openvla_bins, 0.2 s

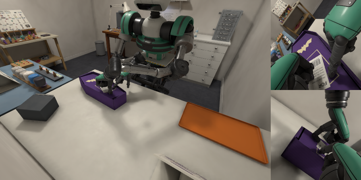R -87 -19 765, -28 89 35, -66 8 -75, 74, tips 15 -12 123, 15 110 122, 6 44 74, -10 41 66, -21 39 59. L -166 1 705, -15 82 56, 60 52 -61, 9, tips 16 -16 107, 21 -41 64, 5 -40 64, -10 -40 66, -21 -39 60. Base. Camera 1272, 3 -81 -59

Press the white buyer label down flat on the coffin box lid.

128 128 128 128 128 128 188 128 128 128 128 126 129 128 128 128 128 128 128 128 128 128 126 126 130 128 128 128 26 128 128 128 128 128 128 128 128 128 128 128 128 128 128 128 128 128 128
